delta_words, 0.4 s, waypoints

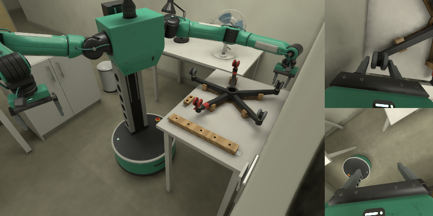R -441 475 499, 0 100 0, -83 0 -56, 110. L 688 699 991, 0 100 0, -78 0 62, 56. Base. Camera 820, -2 66 75, 100 4 0

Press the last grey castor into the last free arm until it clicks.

R right 0 tipaway 0 L left 17 up 69 away 2 tipaway 0
